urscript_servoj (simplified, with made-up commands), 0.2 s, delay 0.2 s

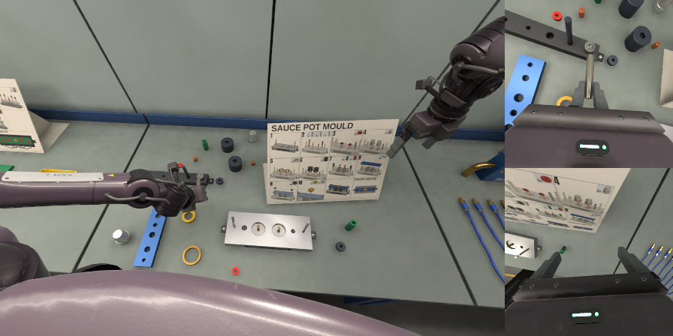R joints 116 33 -135 67 -70 31 93, 598 -330 1134, 0 0 -100, 48 -88 0, 110. L joints 64 73 -107 121 -23 -49 -47, 427 278 939, 53 8 -84, 34 -93 13, 15. Torso joints 878. Base. Camera 127 16 1579, 57 12 -81, 21 -98 0
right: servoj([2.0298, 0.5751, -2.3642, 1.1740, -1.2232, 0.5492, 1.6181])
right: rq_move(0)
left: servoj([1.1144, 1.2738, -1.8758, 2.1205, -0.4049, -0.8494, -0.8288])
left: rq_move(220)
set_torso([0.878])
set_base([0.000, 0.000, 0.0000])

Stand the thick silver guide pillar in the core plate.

right: servoj([2.0308, 0.5766, -2.3638, 1.1770, -1.2231, 0.5477, 1.6190])
left: servoj([1.1884, 1.2672, -1.6773, 2.1164, -0.8666, -0.5217, -0.2411])
left: rq_move(240)
set_base([0.000, 0.000, 0.0001])
